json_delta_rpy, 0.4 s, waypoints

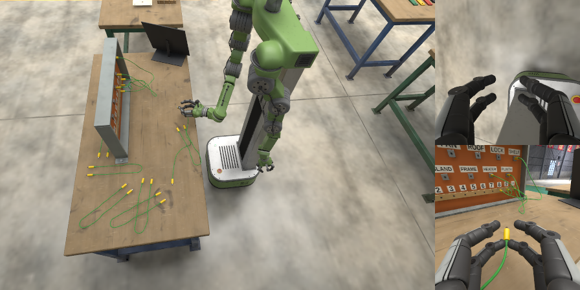R 417 -56 924, 85 -47 -22, -49 -87 0, 22, tips 18 -19 147, 18 19 146, -18 7 143, -18 -11 144. L -148 275 571, -27 11 -96, 96 1 -27, 40, tips 18 28 147, 18 -28 147, -18 -28 147, -18 28 147. Base. Camera 427 893 2112, -14 -48 -87, -99 14 8

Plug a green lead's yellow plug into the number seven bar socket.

{"right": {"position": {"x": -0.7, "y": 8.0, "z": -2.0}, "rotation": {"roll": 1.9, "pitch": 3.0, "yaw": 25.8}, "thumb": {"thumb_x": 0.0, "thumb_y": 0.6, "thumb_z": -0.6}, "index": {"index_x": 0.0, "index_y": -0.5, "index_z": 0.0}, "middle": {"middle_x": 0.0, "middle_y": -14.9, "middle_z": -8.7}, "ring": {"ring_x": 0.0, "ring_y": 15.2, "ring_z": -7.3}}, "left": {"position": {"x": 0.0, "y": -0.3, "z": 0.2}, "rotation": {"roll": 0.1, "pitch": 0.0, "yaw": 0.0}, "thumb": {"thumb_x": 0.0, "thumb_y": 0.2, "thumb_z": 0.0}, "index": {"index_x": 0.0, "index_y": -0.4, "index_z": -0.4}, "middle": {"middle_x": 0.0, "middle_y": -0.4, "middle_z": -0.4}, "ring": {"ring_x": 0.0, "ring_y": 0.5, "ring_z": -0.4}}, "base": {"forward": -0.1, "left": -0.1, "turn_left": 0.0}}
